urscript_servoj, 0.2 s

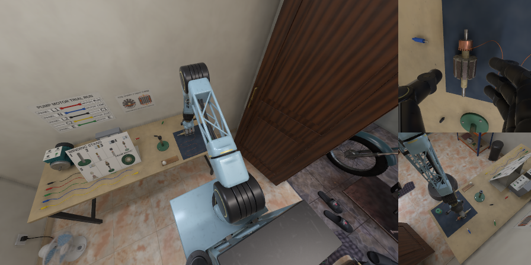R joints 5 62 -2 95 19 9 157, 812 -74 103, 26 0 -97, -96 2 -26, 82, tips 0 -54 176, 30 51 178, 0 51 178, -30 51 178. Torso joints 744. Base. Camera 10 173 1086, 57 -26 -78, -42 -91 0
servoj([0.0855, 1.0816, -0.0299, 1.6545, 0.3268, 0.1484, 2.7489])
rq_move(118)
set_thumb([0.000, -0.054, 0.176])
set_index([0.030, 0.051, 0.178])
set_middle([0.000, 0.051, 0.178])
set_ring([-0.030, 0.051, 0.178])
set_torso([0.744])
set_base([0.000, 0.000, 0.0000])

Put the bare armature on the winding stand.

servoj([0.0845, 1.0807, -0.0308, 1.6566, 0.3251, 0.1444, 2.7484])
rq_move(119)
